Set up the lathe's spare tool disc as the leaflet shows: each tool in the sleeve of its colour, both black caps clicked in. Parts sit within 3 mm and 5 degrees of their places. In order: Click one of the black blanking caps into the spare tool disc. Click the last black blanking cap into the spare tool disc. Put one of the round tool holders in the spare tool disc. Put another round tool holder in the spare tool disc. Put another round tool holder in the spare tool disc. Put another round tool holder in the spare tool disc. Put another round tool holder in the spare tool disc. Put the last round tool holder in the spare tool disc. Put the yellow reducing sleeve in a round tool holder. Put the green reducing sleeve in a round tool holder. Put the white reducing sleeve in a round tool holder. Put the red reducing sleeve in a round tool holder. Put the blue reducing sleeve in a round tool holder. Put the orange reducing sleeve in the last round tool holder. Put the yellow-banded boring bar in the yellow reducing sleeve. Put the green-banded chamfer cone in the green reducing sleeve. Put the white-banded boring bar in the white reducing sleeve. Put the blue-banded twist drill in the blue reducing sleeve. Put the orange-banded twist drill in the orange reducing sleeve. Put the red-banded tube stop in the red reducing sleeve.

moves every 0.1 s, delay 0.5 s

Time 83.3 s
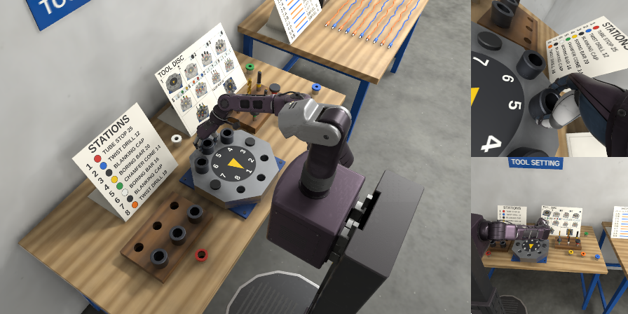C553 R475784481500600500411500454045t513511605i520569605m505569605r491535547l482535543e552721468

hold
hold
R501497499t502529493i498484498m500486497r500501500
Rt501511499i499494500m500494499
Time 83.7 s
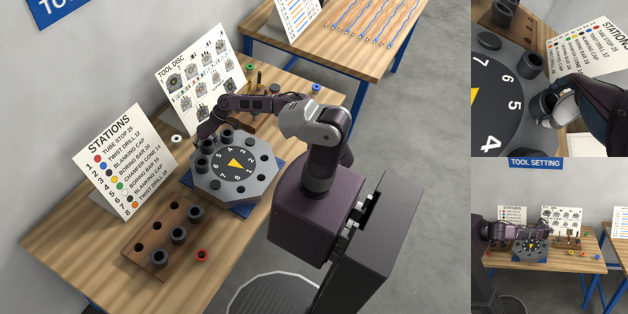C553 R474784481500600500411500454045t513511605i520569605m505569605r491535547l482535543e551721468

R501493498t500499500i500501500m500501500r500499500
R501486498t500497500i500503500m500503500r500499500
R501474498500499500500t500496500i500505500m500504500
R500468496500497500500t500483499i500515500m500515500r500500502l500498502
R499471487500494500500t500486500i500512500m500513500r500499505l500499504
R497478476500490500500t500492499i500504499m500506499
R497487462500486499500l500500502
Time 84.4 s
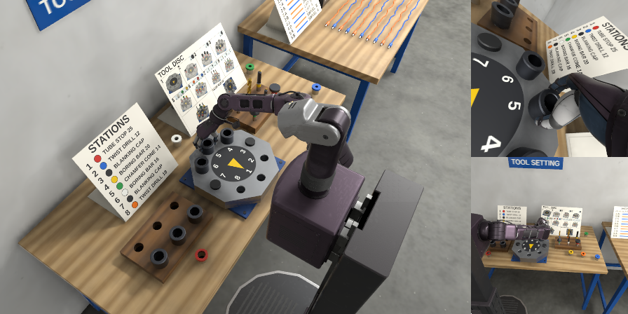C553 R475783481500600500411500454049t513509605i520571606m505571605r491535547l482535543e552721468

R495492450500483500500t500502500r500500502l500500501
R494496444500482500500r500500502l500500501e492501499
R494499443499482500500e488502498
R494500443499481500500r500500502l501500501
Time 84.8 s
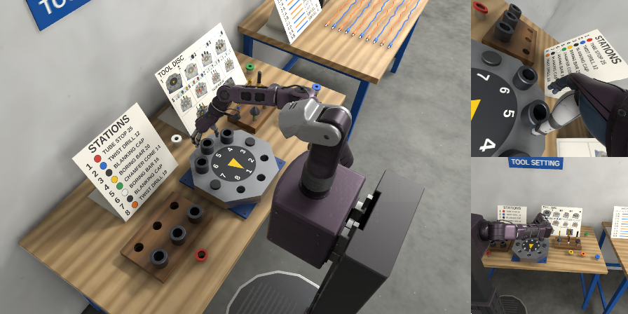C553 R474771478500600500414500449077t513495605i520584606m505584606r492534551l482533545e554716470

R494500442499481500500l501500501
R494499442500481500500l500500501
R494500442500481500500l500500501
R494502442500482500500l500500501
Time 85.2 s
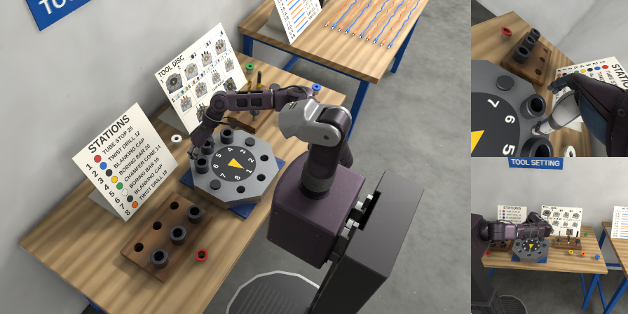C553 R472769459500600501428500430073t513496604i520581605m505582605r492534553l481533547e553716470

R495505444500482500500
R495512452500483500500l500500501
R496518463499485500500
R498521477499490500500
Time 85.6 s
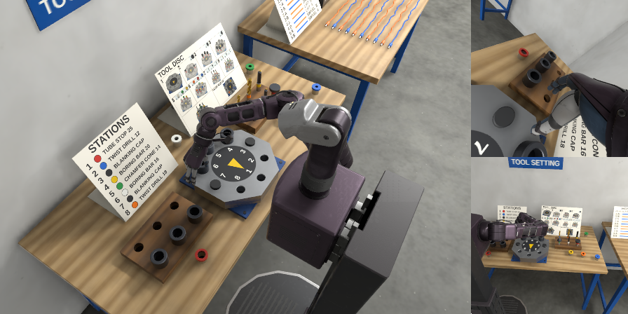C553 R470769435500600500450500414073t513497605i520581605m505582605r492534555l482533548e545719468

R500520489500493500500e492507492
R501514496
hold
R500501499
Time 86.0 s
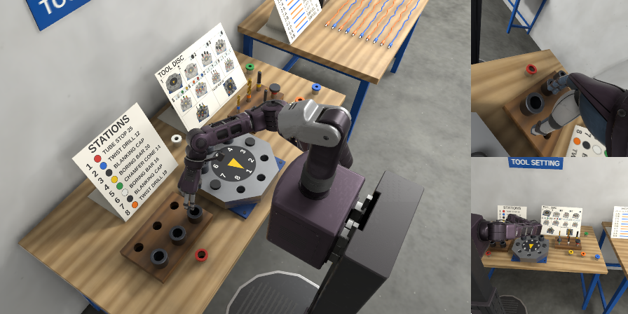C553 R467773414500600501473500404073t513497605i520581605m505582605r492534555l482533549e533723462

hold
hold
hold
hold
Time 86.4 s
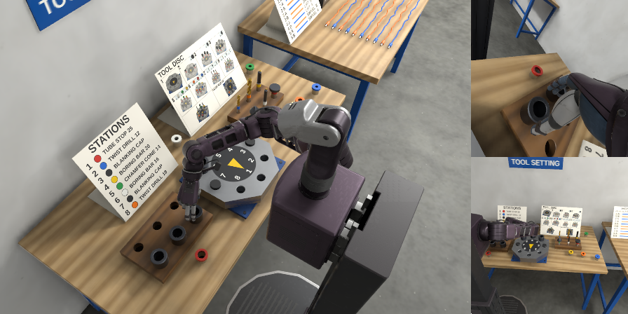C553 R467779410500600500481500402073t513497605i520581605m505582605r492534555l482533550e529727458

R500500499
hold
R500501499
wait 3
R500505499
R500511500
R500517499
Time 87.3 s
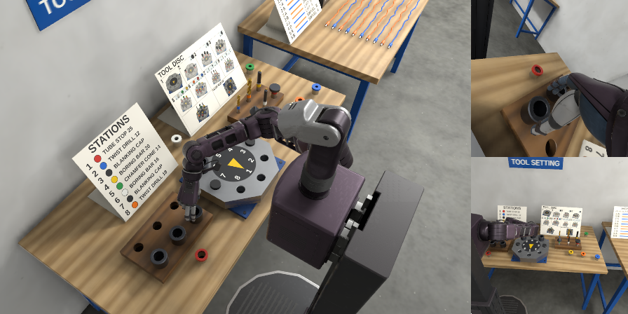C553 R467780410500600500481500402073t513497605i520581605m505582605r492534555l482533550e529727458

R500520499
R500518499
R500513499
R500507499
hold
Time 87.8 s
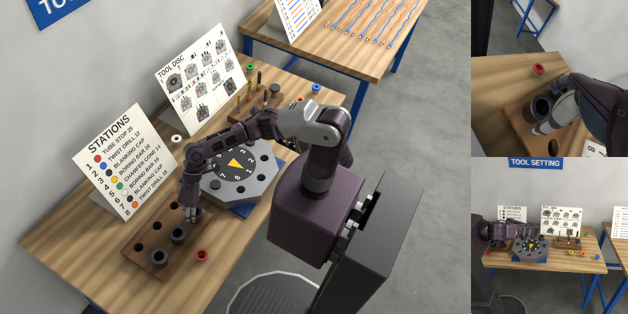C553 R467783411500600500481500402073t513497605i520581605m505582605r492534555l482533550e529728457

hold
hold
Rt500512500i500488500m501487501
hold
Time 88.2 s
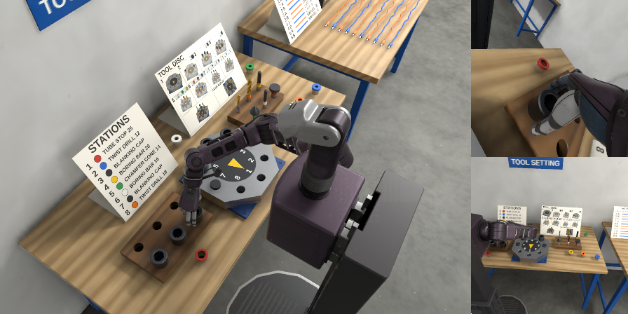C553 R467790411500600500481500402073t513497605i520581605m505582605r492534555l482533550e529731455

Rt500511500i500488500m500488500
Rt500510500i500488500m500488500
Rt500511500i500501500m500500499
Rt500512499i499495500m500495499r500500499
Rt501525495i498489498m499489496r500500498l501500498
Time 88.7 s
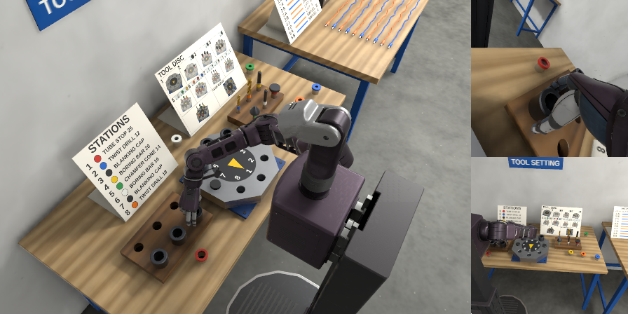C553 R467790411500600500481500402061t513502605i520575605m505576605r492534555l482533550e529732455

Rt503533491i498481497m499481495
R500495498r500500498
R500487499t503534490i498479496m500480495r500500498l500500498
R499478499i498480496r500500498
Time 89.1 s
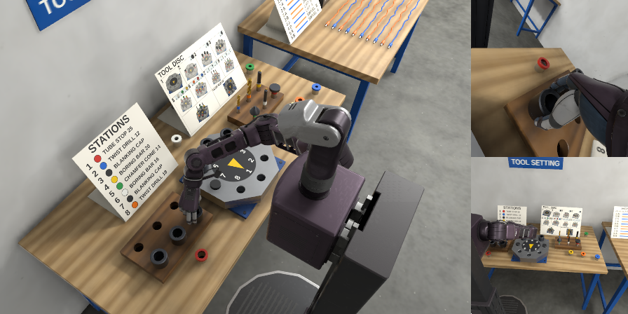C553 R467790411500600500481500402048t513509605i520570606m506570606r492534555l482533550e529732455

R500471499r500500498l500500498
R502465499
R503464501500501500500r500500498l501501498
R509465507500503500500
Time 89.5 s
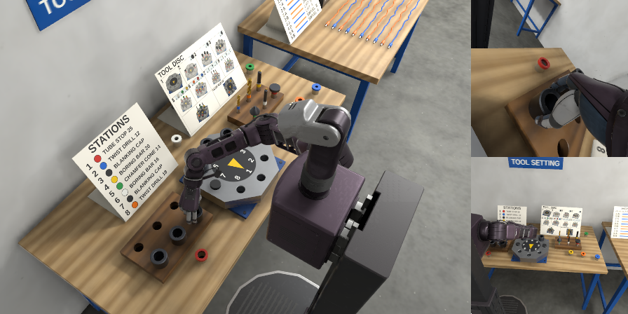C553 R467789411500600500481500402045t513511605i520569605m505569605r492534553l482533548e529731455

R517469516500504500500e520482518
R527474525500504500500t501535490r500501498l500500498e532482521
R534481532500504500500e541484520
R539489536500505499500e547487517
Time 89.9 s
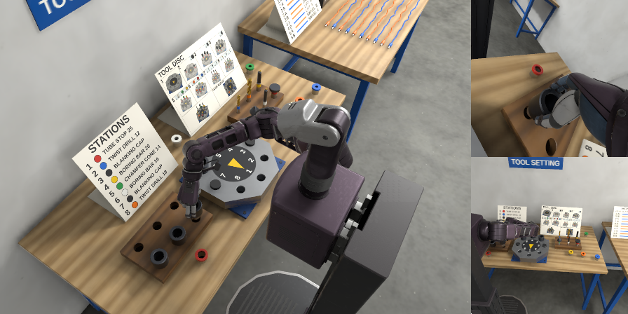C553 R467778411500600500481500402045t513510605i520568605m505569605r492533551l482533546e529727458

R540494538500505499500e550485515
R540496538500505500500e550484511
R540497538500505500500r500501499l500501500e549485506
R540498538500505499500e546483503
